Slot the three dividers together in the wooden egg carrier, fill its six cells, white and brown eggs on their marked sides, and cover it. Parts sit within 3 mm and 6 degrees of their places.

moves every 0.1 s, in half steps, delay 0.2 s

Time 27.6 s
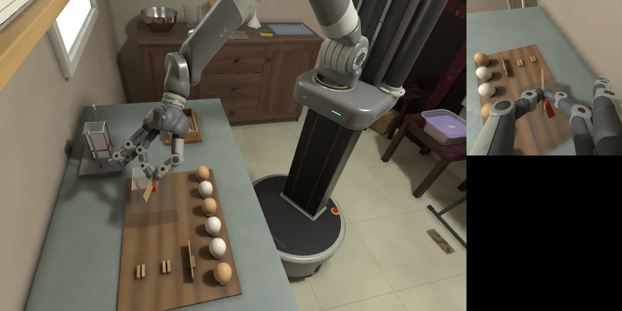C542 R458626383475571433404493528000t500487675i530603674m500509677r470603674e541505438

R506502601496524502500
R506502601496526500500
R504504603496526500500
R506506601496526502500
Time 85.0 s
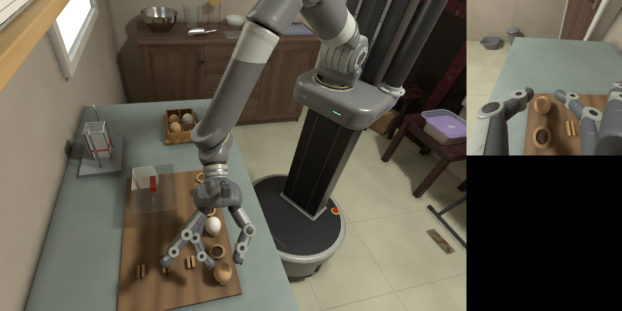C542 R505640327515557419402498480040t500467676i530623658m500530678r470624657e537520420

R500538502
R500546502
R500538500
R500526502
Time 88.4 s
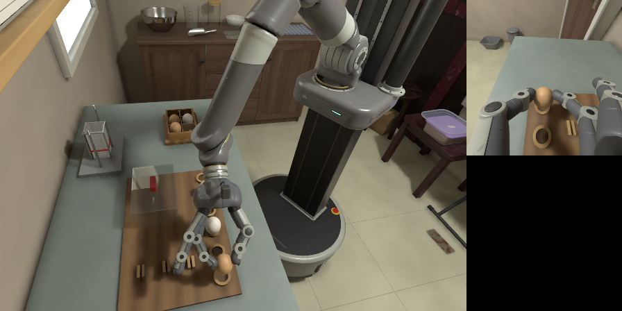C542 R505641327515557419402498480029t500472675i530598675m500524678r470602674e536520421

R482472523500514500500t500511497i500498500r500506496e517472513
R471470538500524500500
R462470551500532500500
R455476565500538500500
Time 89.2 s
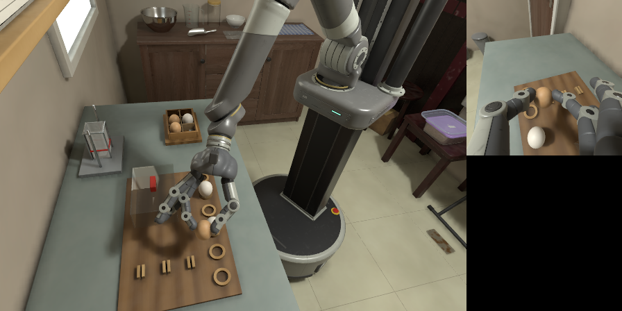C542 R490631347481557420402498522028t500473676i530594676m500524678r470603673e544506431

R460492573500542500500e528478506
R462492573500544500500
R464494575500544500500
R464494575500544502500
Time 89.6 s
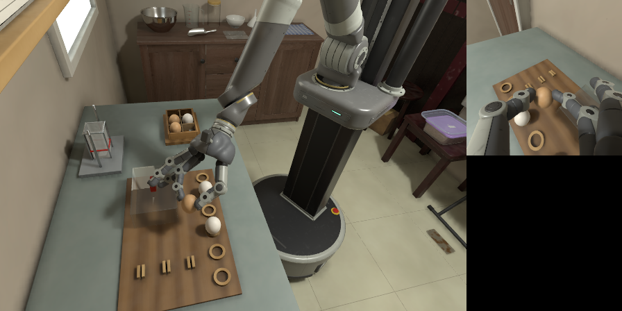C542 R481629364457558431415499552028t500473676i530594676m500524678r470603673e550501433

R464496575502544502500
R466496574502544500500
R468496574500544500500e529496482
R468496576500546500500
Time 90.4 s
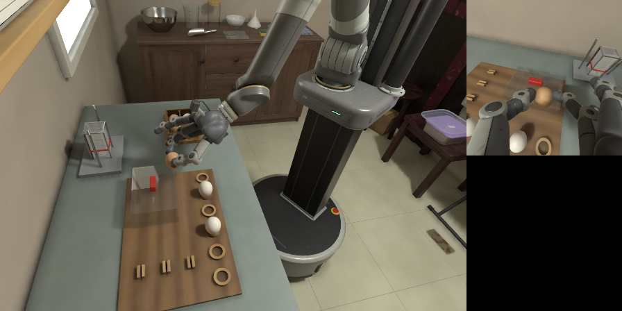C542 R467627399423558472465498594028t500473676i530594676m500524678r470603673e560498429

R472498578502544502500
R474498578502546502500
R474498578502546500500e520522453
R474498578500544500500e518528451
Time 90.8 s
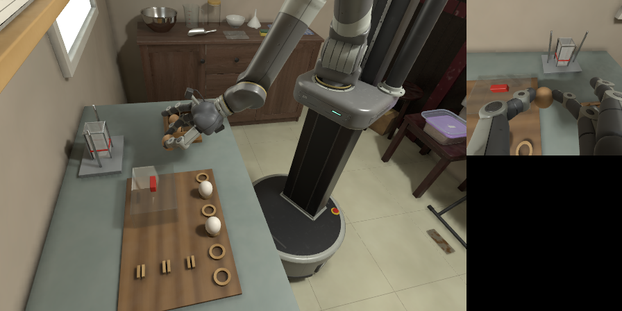C542 R461627418419558499498498600028t500473676i530594676m500524678r470603673e563500423

R476500580500544502500e514534449
R476502582502544502500e510542447
R478502577502542500500e506544446
R481502569502538500500e497542456
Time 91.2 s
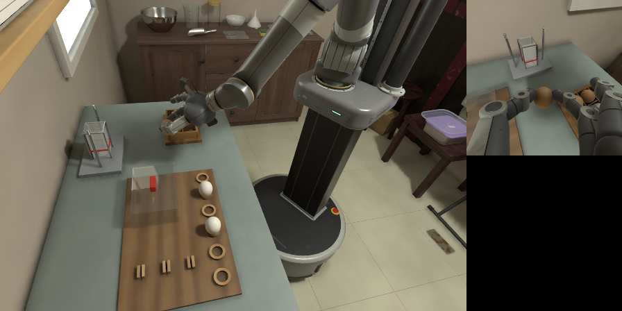C542 R456627437423558526531499595028t500473676i530594676m500524678r470603673e566506414

R481502571502538500500e473526486
R480504579502540500500e447510516
R483506587500542500500e438508527
R487510589500542500500e436512527
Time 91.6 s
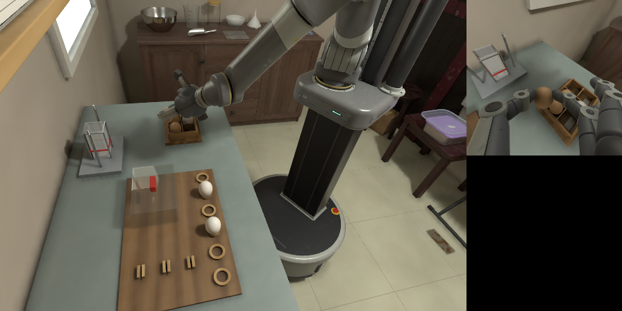C542 R453628454434558548557498582028t500473676i530594676m500524678r470603673e560511411

R489514587500542500500
R489520587500542500500
R494526580500538500500
R497534562500528500500
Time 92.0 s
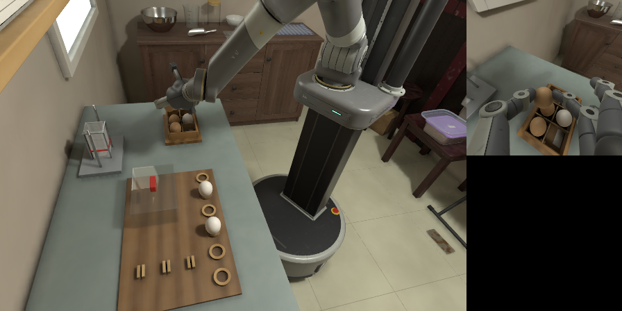C542 R450631474453558566580498559028t500473676i530594676m500524678r470603673e546515417

R501536538500518500500
R501530518
R500522504500502500500
R502514500
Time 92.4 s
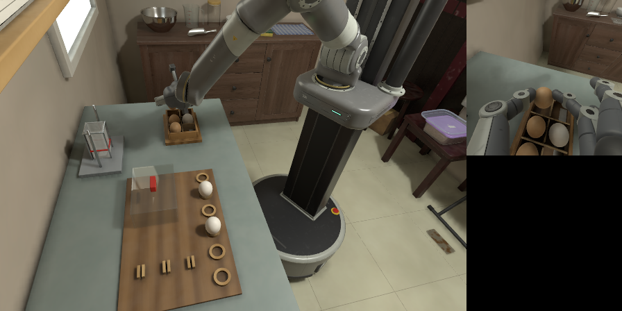C542 R450639484463558573588498547028t500473676i530594676m500524678r470603673e537522418

R500508500
R500504500
R500502500
hold
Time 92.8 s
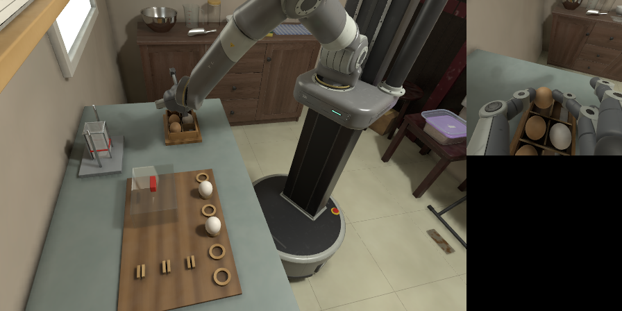C542 R451641484463558573589498546028t500473676i530594676m500524678r470603673e536524417

hold
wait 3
R502510498
R502520496
R500528496500500502500
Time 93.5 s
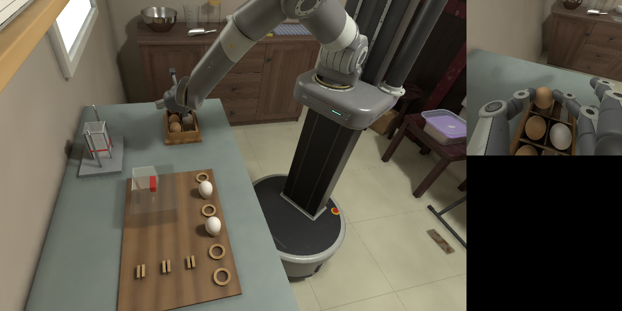C542 R451642484463558573589498546028t500473676i530594676m500524678r470603673e536525417

R500530498
R500524500
R500516500t500508497m500488496r500504498
R500510500t500503499m500496499r500501499
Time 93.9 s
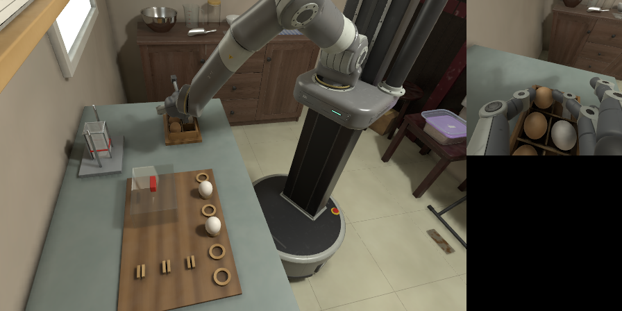C542 R451648483463558573589499546028t500473676i530594676m500524678r470603673e534530414

Rt500499500m500501500r500501500
R500500500t500498500m500502500r500499501
Rt500496500m500503500
Rm500503500
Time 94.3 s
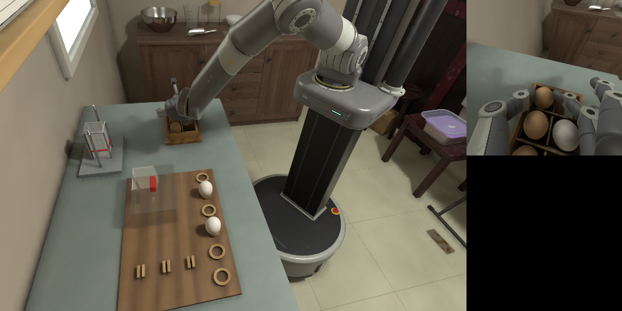C542 R451649483463558573589499546031t500471676i530594676m500526678r470604673e533531414

R500500500i500506498m500503500r500503498
R500498500t500499500i500515492r500512492
R500490500i500517491r500511493
R500480498i500516490r500510493
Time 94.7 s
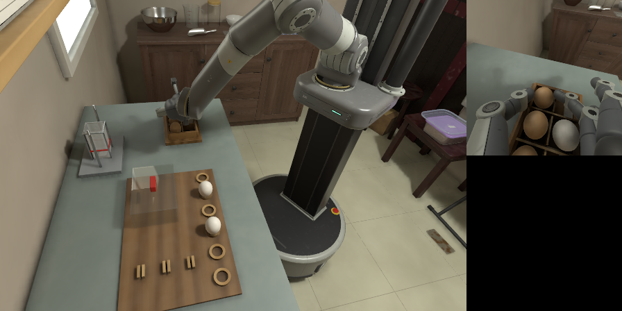C542 R451649483463558573589499546037t500468676i530600674m500529678r470607671e534531414

R501474492i500514490r500507494
R500474480500498500500t500499500i500513491m500501500r500508493
R501476456500494500500i500510493r500505496
R505480432500490500500i500506495r500506495
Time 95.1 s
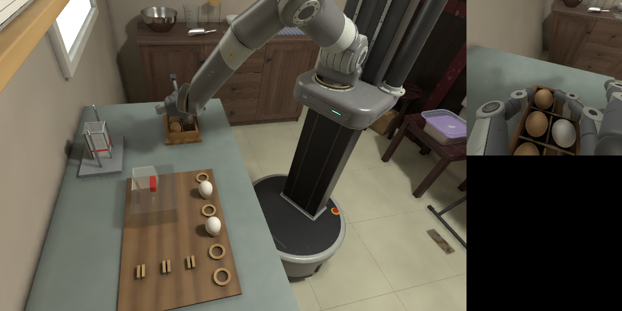C542 R451644481462558572588499547038t500468676i530618662m500529678r470616664e536526415

R511482413500488500500
R515484403502486500500r500505496
R522486397502486500500r500505496
R528488398500486500500i500503497r500505496
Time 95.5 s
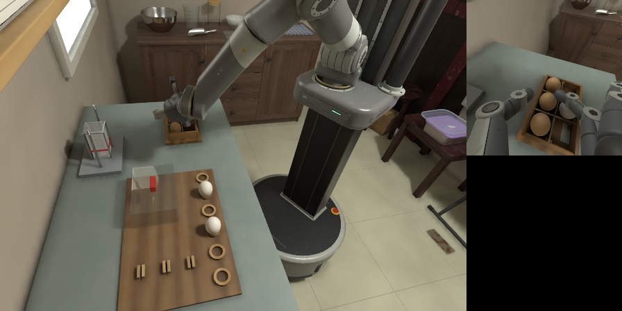C542 R453640463456558569584498555039t500468676i530620661m500530678r470620661e544522412

R532490400500484500500i500503497
R534490402500484500500i500503497
R538490403500486500500i500503497
R544490403502486500500i500503497
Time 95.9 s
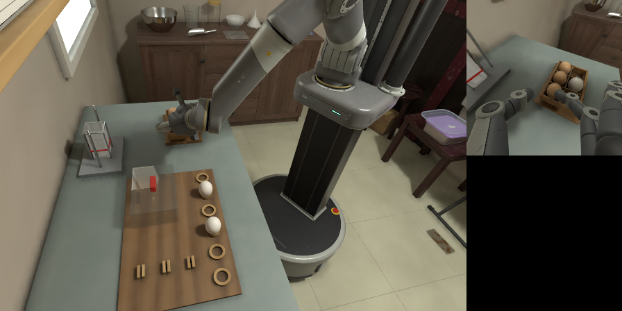C542 R459638441448558563577498564039t500468676i530618663m500530678r470624657e554519407

R547490405502486500500i500503497e554494480
R549492407500486500500
R551494410500486500500
R555494412500484500500i500506495
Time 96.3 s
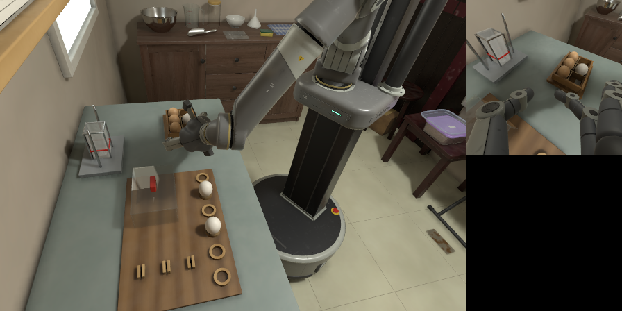C542 R469635419442558557569498572039t500468676i530616665m500530678r470625657e565517403

R559498414500486500500i500506495
R563500417500486500500
R560504424500486500500i500505496
R557510436500488500500i500505496
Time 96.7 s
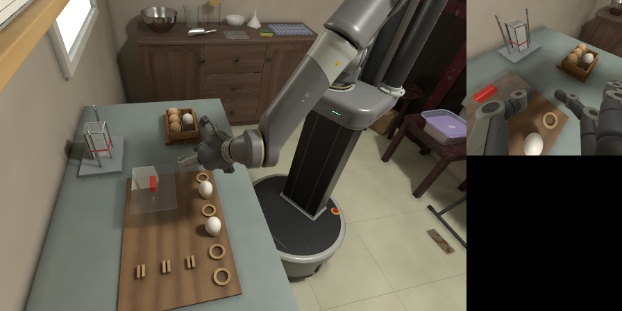C542 R482635400435557550560498580039t500468676i530618663m500530678r470625657e575517400

R544516455500492500500i500505496
R530520472500496500500i500504496
R515518487i500503497
R504514496
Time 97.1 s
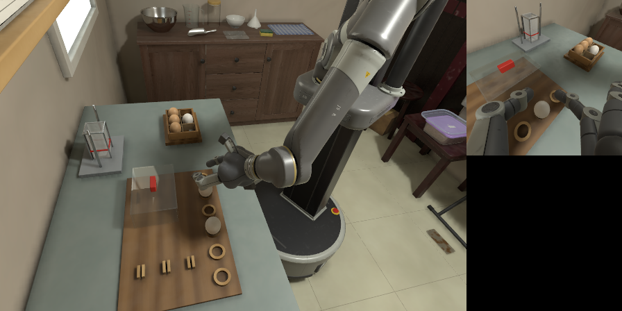C542 R492638389432557546555498583039t500468676i530622659m500530678r470625657e581519397

R500510500
R498506502
hold
R500500502
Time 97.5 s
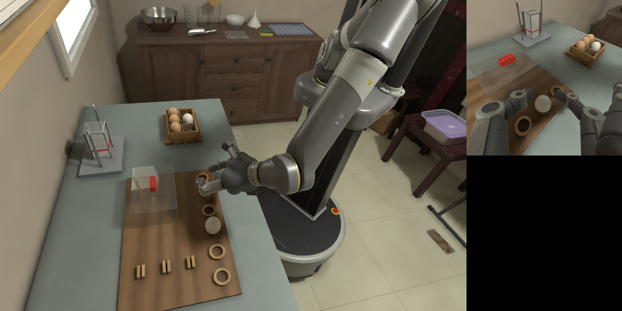C542 R492640388432557546555498583039t500468676i530624657m500530678r470625657e581520396

hold
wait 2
R500510500
R500524502
R500538502
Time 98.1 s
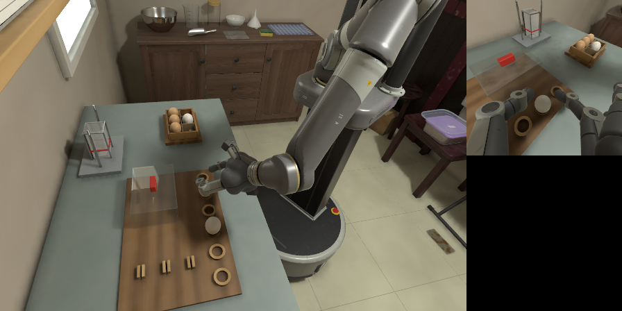C542 R492640388432557546555498583039t500468676i530624657m500530678r470625657e581521396

R500546502500498500500
R500538502
R500524500
R500514498
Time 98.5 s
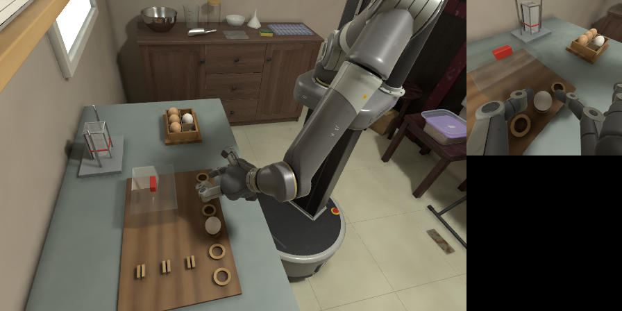C542 R492649389432557546555498584039t500468676i530624657m500530678r470625657e580527392

R500508500
hold
hold
Rt500504500m500495499
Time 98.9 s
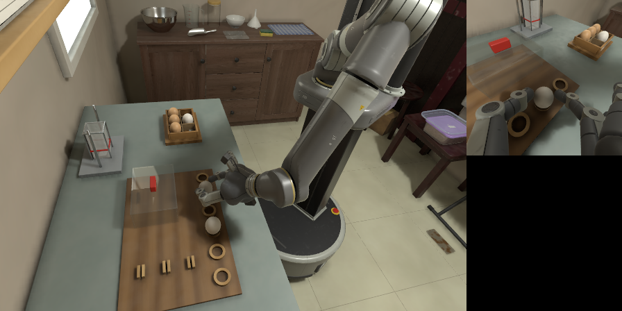C542 R492652389432557546554498584039t500468676i530624657m500530678r470625657e580529391

Rt500512500m500488499
Rt500502500i500499501m500495499r500499501
Ri500501500m500500501r500500499
Rt500501499i500499501m500496499r500499501
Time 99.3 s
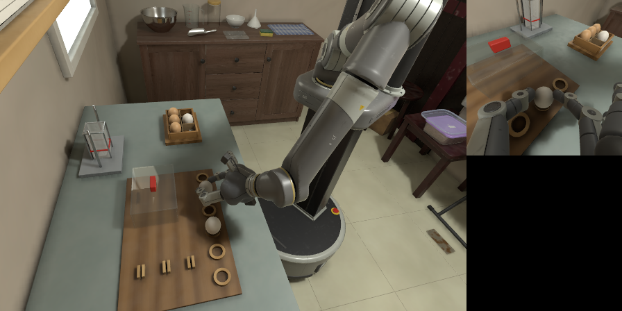C542 R492652389432557546554498584030t500472676i530624657m500525678r470625657e580529391

Rt500506498i500495504m500492497r500495504
Rt500508498i500491508m500488496r500493506
Ri500491507r500493506
Rt500508498i500493505r500492506
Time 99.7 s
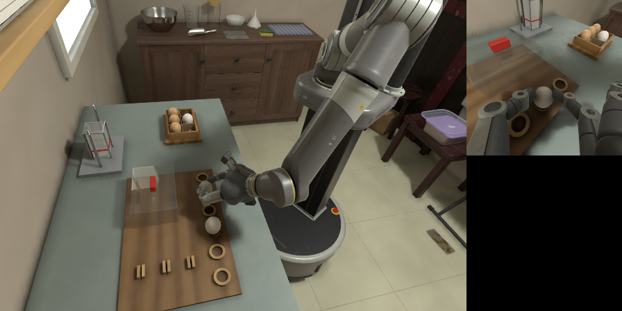C542 R492652389432557546554498584029t500472676i530618663m500524678r470621660e580529391

R500496500i500494504m500489497r500492506
R500490500i500493505r500492506
R500480500i500493505r500492505
R500472500r500492505
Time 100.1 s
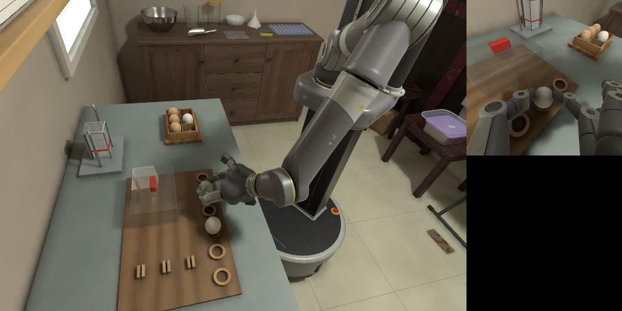C542 R492651389432557546554498584029t500472676i530610669m500524678r470612667e580528391

R500466500i500499500r500493504
R500466500i500502499r500492504
R500472500
R500482502r500494503
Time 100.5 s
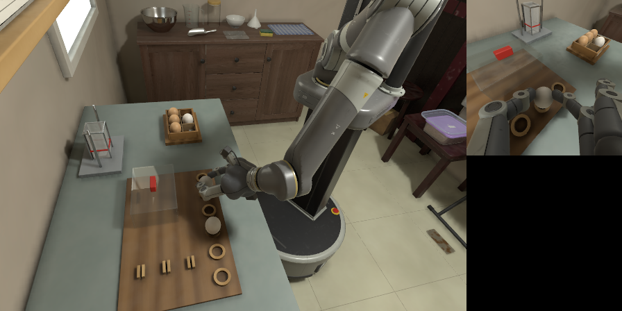C542 R492644388432557545554498584029t500472676i530604673m500524678r470603672e581523394

R500490502r500494503
R500494500
hold
hold
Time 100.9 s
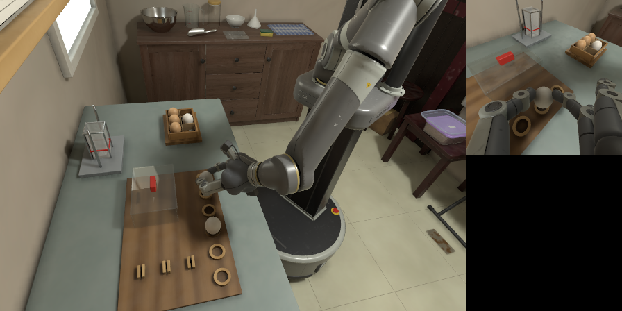C542 R492641389432557546554498584029t500472676i530606672m500524678r470596676e581521396

hold
R496492504t500510497m500486495
R491484511t500511497m500485495
R480482529
R468482546
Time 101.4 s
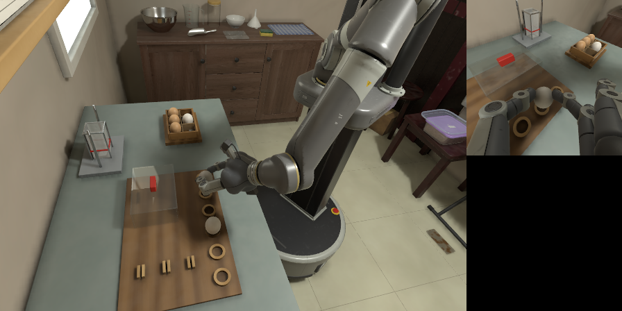C542 R491640390432557546554498584028t500473676i530606672m500524678r470595677e581519397

R461482567
R458486581e488478519
R459488591
R463490591
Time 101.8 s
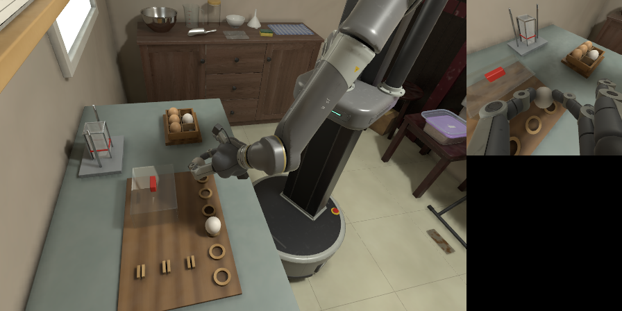C542 R483636404432557546554498584028t500473676i530606672m500524678r470595677e578515401

R465492594
R466494598
R472494598500498500500
R477494596
